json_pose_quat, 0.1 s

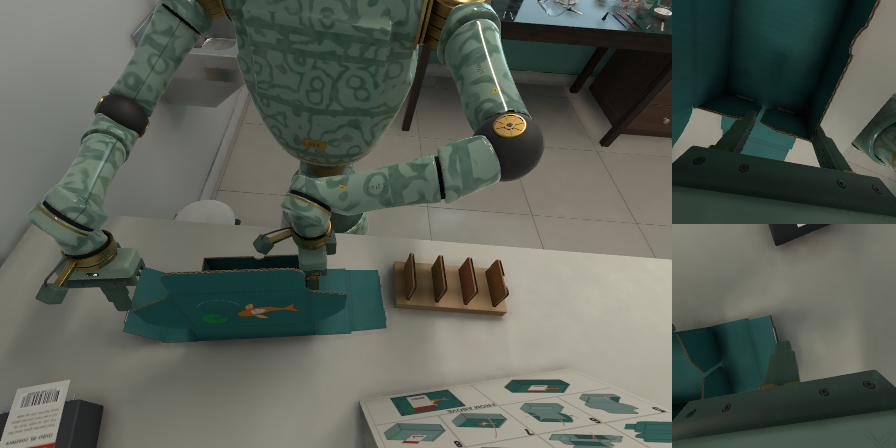R 600 -250 71, 24 5 -97, 28 -96 2, 0. L 453 70 62, 7 1 -100, -94 -33 -7, 75. Base. Camera 759 158 682, -57 -8 -82, -21 98 5
{"right": {"position": [0.600, -0.250, 0.071], "rotation": [0.009, -0.982, -0.142, -0.125], "gripper": 0.000}, "left": {"position": [0.453, 0.070, 0.062], "rotation": [0.025, -0.817, 0.576, -0.024], "gripper": 0.075}, "base": [0.000, 0.000, 0.000]}

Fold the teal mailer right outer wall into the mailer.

{"right": {"position": [0.604, -0.261, 0.066], "rotation": [0.014, -0.982, -0.142, -0.124]}, "left": {"position": [0.453, 0.070, 0.057], "rotation": [0.017, -0.816, 0.577, -0.018], "gripper": 0.074}}
